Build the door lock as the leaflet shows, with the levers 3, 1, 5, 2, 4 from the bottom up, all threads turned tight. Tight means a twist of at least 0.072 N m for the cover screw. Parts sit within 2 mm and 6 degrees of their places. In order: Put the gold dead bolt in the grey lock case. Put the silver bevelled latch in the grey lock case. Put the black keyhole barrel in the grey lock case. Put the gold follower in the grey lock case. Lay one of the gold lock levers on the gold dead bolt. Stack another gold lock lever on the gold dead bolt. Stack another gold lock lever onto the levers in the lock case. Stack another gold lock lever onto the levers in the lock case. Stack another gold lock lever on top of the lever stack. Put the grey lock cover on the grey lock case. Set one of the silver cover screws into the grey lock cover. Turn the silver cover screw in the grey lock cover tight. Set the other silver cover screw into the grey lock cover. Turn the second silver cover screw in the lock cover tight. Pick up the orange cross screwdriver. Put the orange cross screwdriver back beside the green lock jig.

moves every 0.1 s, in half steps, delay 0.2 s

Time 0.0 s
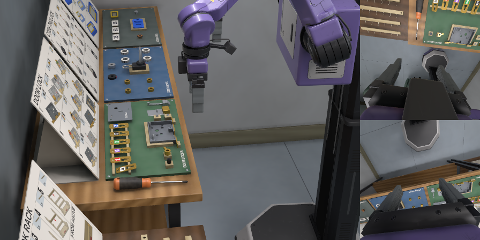C531 R527693708500600500506500400094e551622786 L510691591500600500494500600094e569607644

hold
B500500502
B500500508
B500500518
B500500528
R500500497 L502500496 B500500536
B500500544
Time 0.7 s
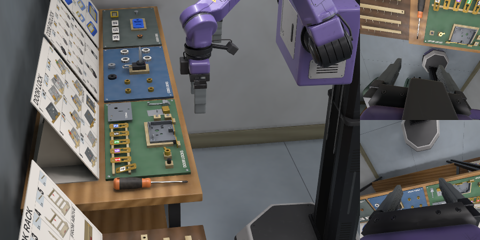C531 R527693706500600500508500400094e549622785 L512691590500600500492500600094e570607643

B500500553
L502500499 B500500560
B500500567
R500500497 B500500572
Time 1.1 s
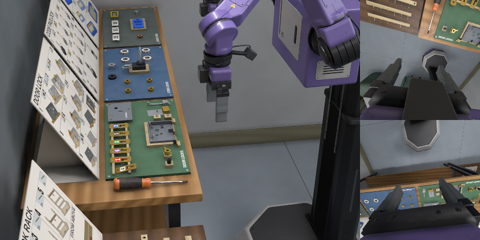C531 R526693695500600500519500402094e539622777 L525691578500600500480500598094e576607638

B500500578
L503500500 B500500582
L503500500 B500500586
B500500588
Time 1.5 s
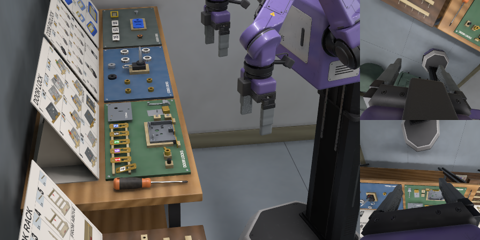C531 R527694678500600500538500408094e524622760 L549691562500600500462500592094e588606631

B500500590
B500500590
B500500590
B500500589
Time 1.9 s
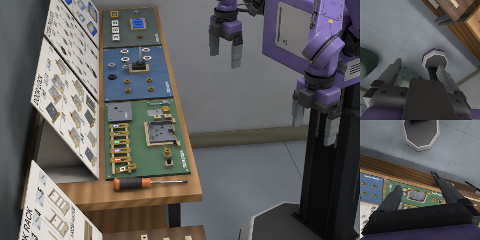C531 R534694657500600500559500419094e511622736 L583691550500600500441500581094e603606626

B500500587
B500500583
B500500579
B500500574
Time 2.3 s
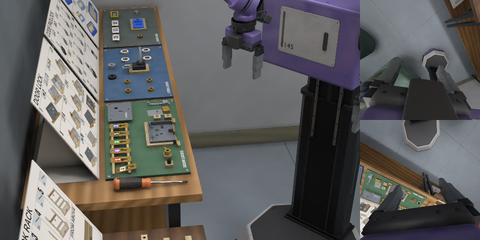C531 R545694638500600500577500436094e504622709 L619691546500600500423500564094e620606625

B500500568
B500500561
B500500554
B500500546
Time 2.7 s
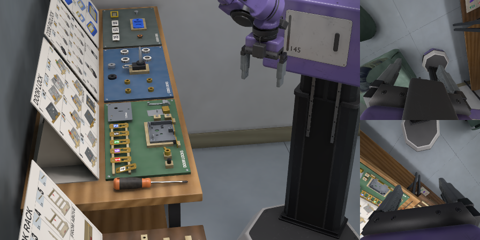C531 R558693624500600500589500454094e503622685 L649691550500600500411500546094e634606628

L497498500 B500500537
R498500501 B500500529
B500500520
R497500502 L497500500 B500500511
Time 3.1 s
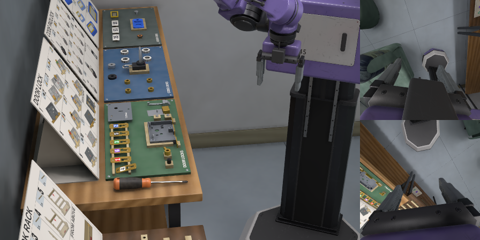C531 R568693617500600500594500466094e505622670 L668691556500600500406500534094e643606631

L497500500 B504500503
B516500500
B531500499
B546500499
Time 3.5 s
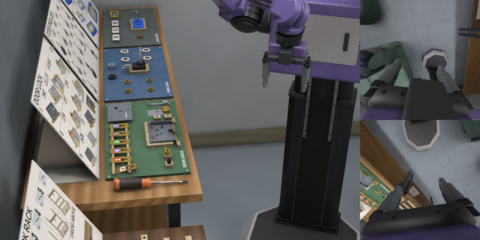C531 R571693616500600500595500470094e506622666 L673691558500600500405500530094e645606631

B556500499
B562500500
B563500500
B558500500
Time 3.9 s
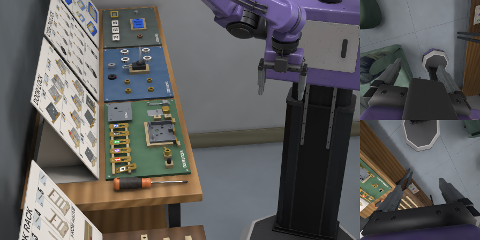C531 R566693601500600500595500470094e501622651 L668690543500600500405500530094e640606616

L501498504 B548500500
B534500500
B518500500
B506500497
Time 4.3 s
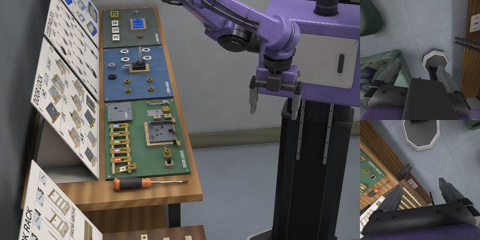C531 R558694578500600500595500470094e494622629 L660691520500600500405500530094e633607594

B500500490
B499500479
L497500500 B499500467
R495502497 L493502495 B500500457
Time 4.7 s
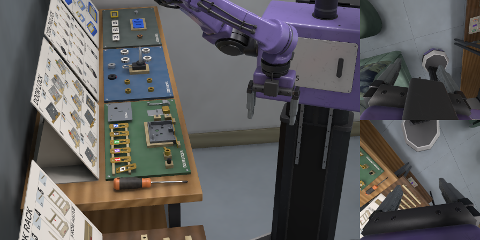C531 R557693574500600500595500469094e492622625 L658691516500600500405500531094e631607589

B500500448
B500500440
L500498503 B500500432
R500498503 B500500425
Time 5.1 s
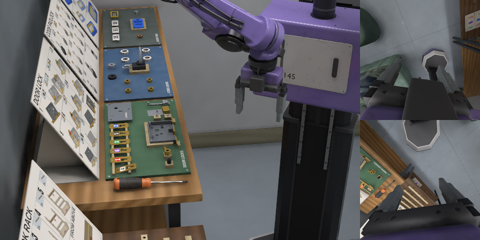C531 R548694580500600500591500459094e490622638 L643691510500600500409500541094e624607587

L497500500 B500500420
B500500416
B500500414
B500500412
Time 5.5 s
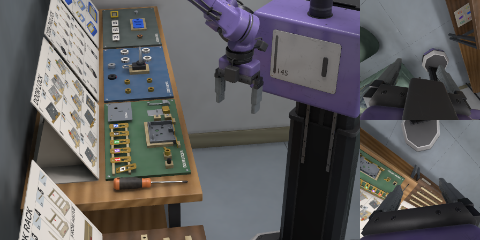C531 R535693592500600500581500441094e489622661 L614691505500600500419500559094e611607584

B500500412
L500498500 B500500413
B500500415
B500500419
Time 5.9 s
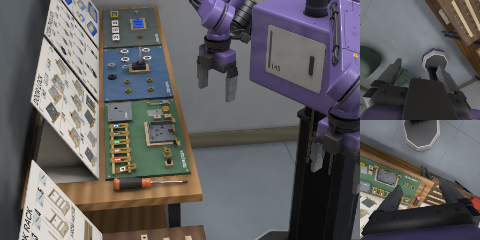C531 R523693610500600500564500424094e495622688 L578691507500600500435500576094e594607584

B500500425
L503500500 B500500432
B500500439
B500500447
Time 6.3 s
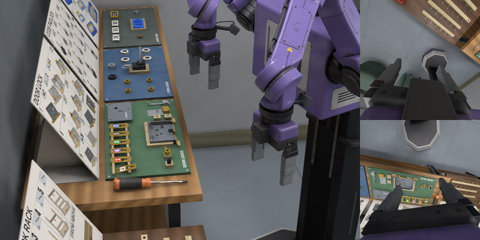C531 R515693629500600500546500411094e506622711 L546691516500600500454500589094e579607587

B500500456
R502500499 L502500499 B500500467
B500500477
L503500498 B500500488
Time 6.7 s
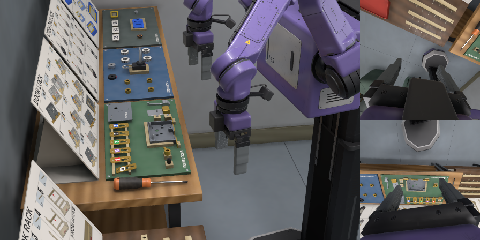C531 R513693643500600500532500405094e516622725 L526691526500600500468500595094e570607592

R502500496
L503500498
hold
hold
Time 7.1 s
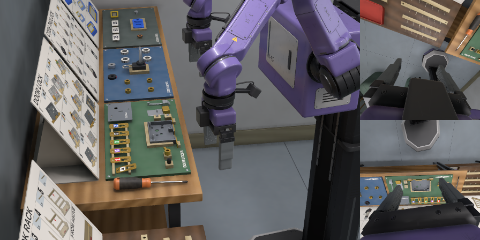C531 R513693647500600500527500404094e519622729 L521691529500600500473500596094e567607593

hold
hold
R499500498
R491500495497502502500
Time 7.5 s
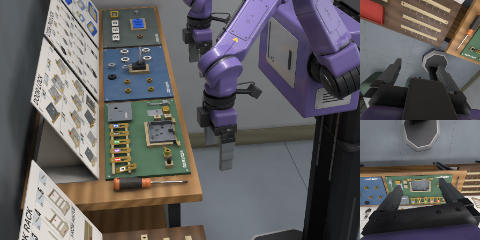C531 R513693646500600500527500404094e519622728 L521691529500600500472500596094e567606593

R479502486492504509500
R463502479485506517500
R447502468477508523500
R429496459471508528500
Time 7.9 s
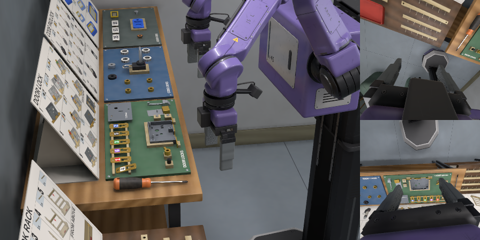C531 R511694645497600497526498403094e519622728 L521691529500600500472500596094e567606593

R415490448463510534500
R405480438456510538500
R400470429448508541500
R401456423441504542500
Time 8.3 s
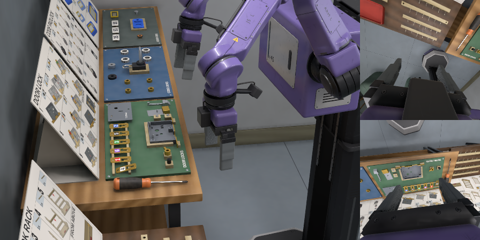C531 R499693638480596481523486404094e518623730 L521691529500600500472500596094e567606593

R407440418437498543500
R420422418431490542500e492526525
R440410418430478543500e494524525
R465400423431466542500e497526528
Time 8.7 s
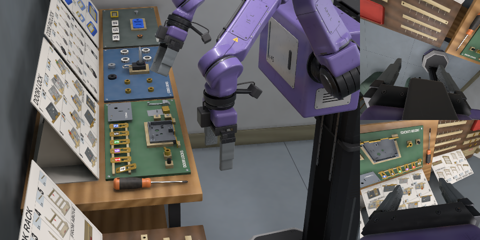C531 R482686624458578453527461412094e516627732 L521691529500600500472500596094e567606593

R496400431436454541500e495528529
R528406445443444538500e496530531
R560424460455432536500e498530532
R587450477469424535500
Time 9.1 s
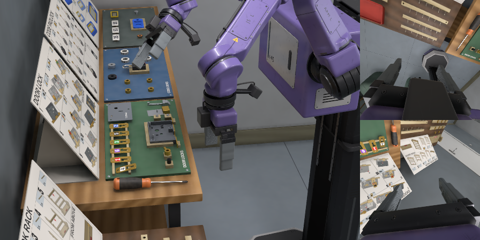C531 R476669611457542420554441440094e515631736 L521691529500600500472500596094e567607593

R604482499485418535500e501532533
R613518523499418534500e501534533
R611556547518418532500e502532532
R599590570532422531500e502530529
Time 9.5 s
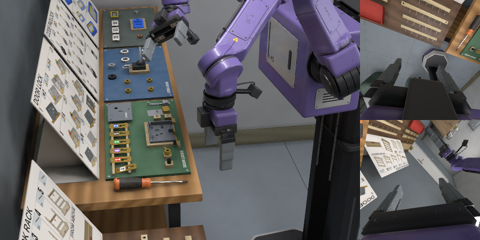C531 R490661608490520403583448481094e515635741 L521691529500600500472500596094e567606593

R579616590548430531500e504526525
R556636609558438531500e505524522
R527644624567448533500e505524522
R500644635573458534500e506522523
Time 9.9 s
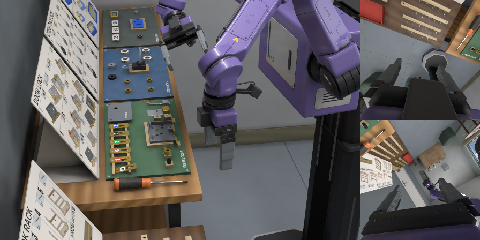C531 R507676619526539412593465512094e516640746 L521691529500600500472500596094e567606593

R475634642576470537500e507520518
R457622645576478537500e505516516
R441602641571486538500e506514513
R433582635568492538500e504512512
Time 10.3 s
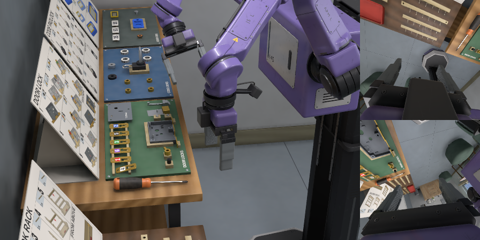C531 R507699642532576443595476522094e517645751 L521691529500600500472500596094e567606593

R430564624560496537500e506512511
R433548612553500534500e505510509
R440532594545502531500e503508508
R449520577537502524500e501504504
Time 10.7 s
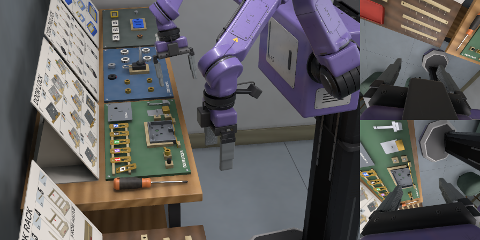C531 R496713664516596477597489520094e518648754 L521691529500600500472500596094e567607593

R462512558528502519500e501504502
R474506538518502513500e501502502
R486502521512500508500
hold
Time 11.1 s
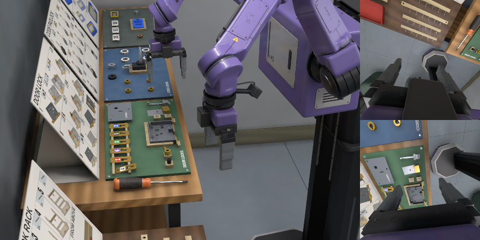C531 R488717677503600497598498518094e519649755 L521691529500600500472500596094e567606593

hold
hold
R500520500500500500460
R500542500500500500460
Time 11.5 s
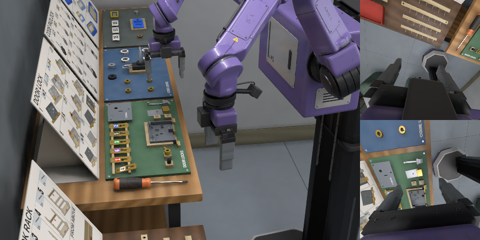C531 R487717679500600500598500518094e519649755 L521691529500600500472500596094e567606593

R500574500500500500468
R500592500
R500594500e482534494
R500584500
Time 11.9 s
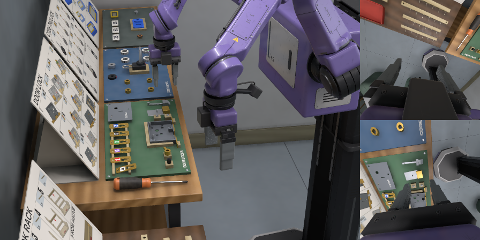C531 R487725679500600500598500518050e518651754 L521691529500600500472500596094e567606593

R500562500
R500542500
R500524500
R500514500
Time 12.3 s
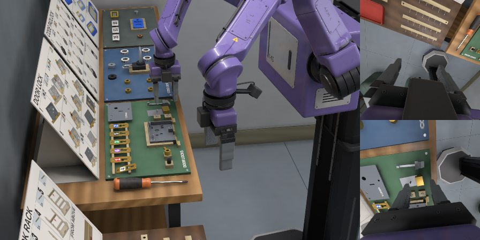C531 R486739679500600500598500518050e515656753 L521691529500600500472500596094e567606593

R500508500
R500506500
hold
hold
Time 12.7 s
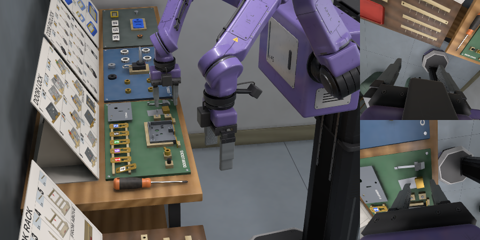C531 R486742679500600500598500518050e514657752 L521691529500600500472500596094e567606593

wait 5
R500506500498498501480
R499512498498496501500
R500520500
R500522500
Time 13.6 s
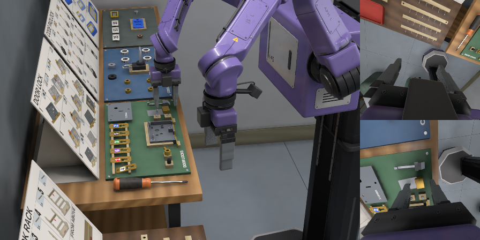C531 R486742679500600500598500518045e514657752 L521691529500600500472500596094e567606593

R500522500500498500500
R500518500
R500512500
hold
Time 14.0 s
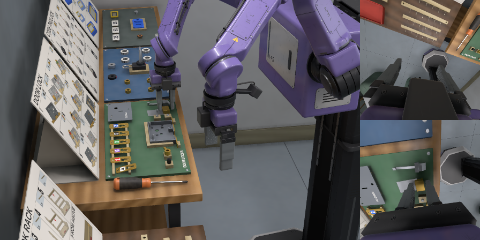C531 R486746679499600500598501520030e513658752 L521691529500600500472500596094e567606593

R500504500
hold
R500500500500500500470
hold
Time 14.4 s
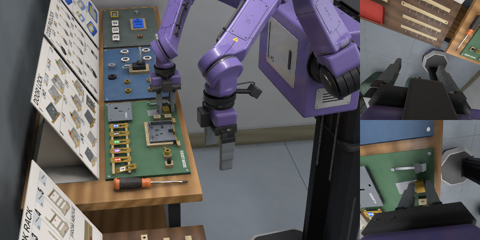C531 R486747679499600500598501520030e513659751 L521691529500600500472500596094e567606593

hold
hold
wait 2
R500478500
R502456493
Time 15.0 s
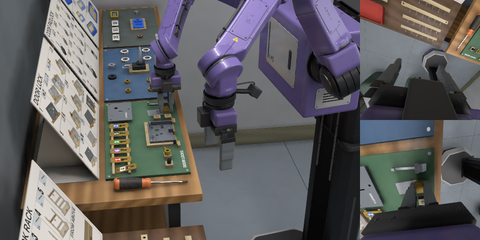C531 R486747679499600500598501520021e513659751 L521691529500600500472500596094e567606593

R509440460500502500500e490474477
R519442421502506499500e467464442
R526460385502508499500e447462404
R528478365500510500500e443466384
